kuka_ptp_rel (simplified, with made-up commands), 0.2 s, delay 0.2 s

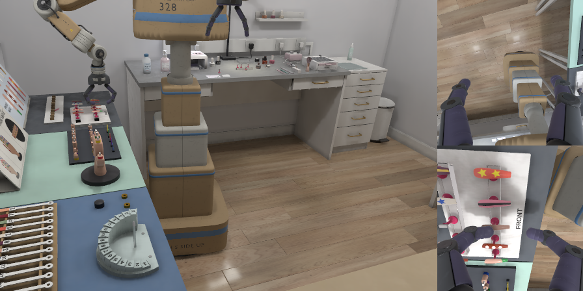R joints 8 72 -67 126 -47 -46 19, 114 -369 815, 0 0 -100, -18 98 0, 47, tips 0 -32 130, 0 31 131. L joints 125 11 -104 91 -84 33 -103, 386 135 1186, 0 0 -100, 0 -100 0, 126, tips 0 75 146, 0 -74 147. Torso joints 612. Base. Camera 1801 -176 1412, -88 19 -43, 18 98 5

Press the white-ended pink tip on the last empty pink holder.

R: PTP_REL {A1 -5.43, A2 9.18, A3 -1.54, A4 -0.62, A5 13.18, A6 6.40, A7 -5.12}
R: GRIP(22.2)
R: SET_thumb({thumb_x 0.0, thumb_y 0.2, thumb_z -0.4})
R: SET_index({index_x 0.0, index_y 0.5, index_z -0.9})
